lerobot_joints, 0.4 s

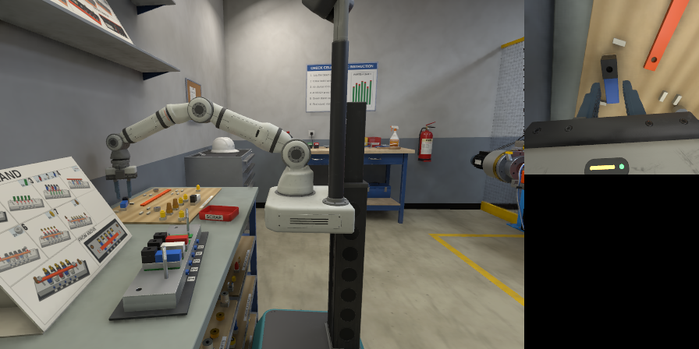R joints -3 59 55 0 65 70, 775 32 66, 0 0 -100, -93 -37 0, 32. Torso joints 527. Base. Camera 89 1102 347, 9 -98 -18, -100 -9 -2
{"j1.pos": -2.5, "j2.pos": 59.3, "j3.pos": 55.2, "j4.pos": 0.0, "j5.pos": 65.4, "j6.pos": 70.5, "grip.pos": 29, "t1.pos": 526.6, "forward.pos": 0.0, "left.pos": 0.0, "turn_left.pos": 0.0}

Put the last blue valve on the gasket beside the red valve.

{"j1.pos": -2.6, "j2.pos": 61.3, "j3.pos": 55.9, "j4.pos": 0.1, "j5.pos": 62.6, "j6.pos": 70.5, "grip.pos": 29, "t1.pos": 526.7, "forward.pos": -0.1, "left.pos": 0.0, "turn_left.pos": 0.0}
